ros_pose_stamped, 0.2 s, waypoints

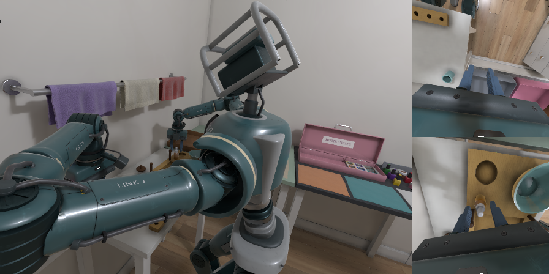R 463 -369 78, 0 0 -100, -94 -35 0, 42. L 351 270 206, 1 0 -100, 0 100 0, 30. Base. Camera -58 582 586, 32 -88 -36, -92 -38 10
right_pose: {position: {x: 0.4626, y: -0.3686, z: 0.0779}, orientation: {x: -0.822, y: 0.569, z: 0.000, w: 0.002}}
right_gripper: {position: 0.0421}
left_pose: {position: {x: 0.3505, y: 0.2703, z: 0.2061}, orientation: {x: 0.000, y: 1.000, z: -0.002, w: 0.005}}
left_gripper: {position: 0.0298}
base: {forward: 0.0000, left: 0.0000, turn_left: 0.000}

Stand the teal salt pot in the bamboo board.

right_pose: {position: {x: 0.4628, y: -0.3686, z: 0.1004}, orientation: {x: -0.822, y: 0.570, z: 0.001, w: 0.002}}
base: {forward: -0.0002, left: 0.0000, turn_left: 0.000}
